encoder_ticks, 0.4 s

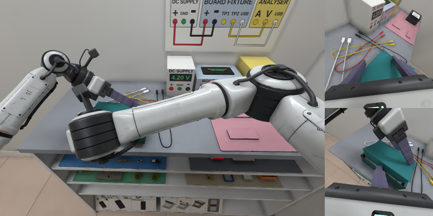R joints 90 -2 -93 104 -136 84 89, 466 148 923, 66 25 -71, 35 -94 -1, 0. L joints 60 29 -40 76 -92 83 -16, 587 83 922, 13 -70 -70, -77 -52 38, 100. Torso joints 302. Base. Camera 154 -5 1278, 75 -5 -66, -7 -100 0
3069,2027,987,3231,504,3006,3061,0,2728,2375,1595,2909,999,2987,1870,100,302,0,0,2048

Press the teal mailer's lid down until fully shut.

3069,2020,986,3245,498,3025,3078,0,2727,2376,1593,2913,997,2989,1873,100,301,0,0,2048
